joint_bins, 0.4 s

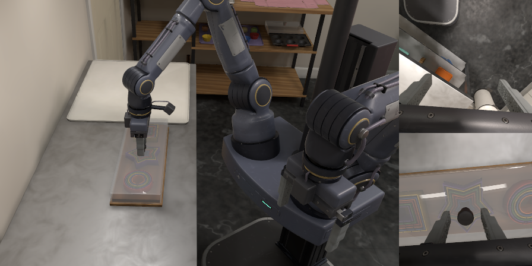R joints -5 20 -11 110 -21 51 41, 416 -265 72, 0 0 -100, 53 85 0, 50. L joints -16 0 -17 88 -20 92 -2, 372 327 291, 0 0 -100, 0 100 0, 110. Torso joints 438. Base. Camera 812 610 833, -46 -66 -60, -84 54 4

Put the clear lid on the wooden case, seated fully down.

119 109 132 110 132 167 126 116 128 128 128 128 128 128 128 255 128 128 128 128
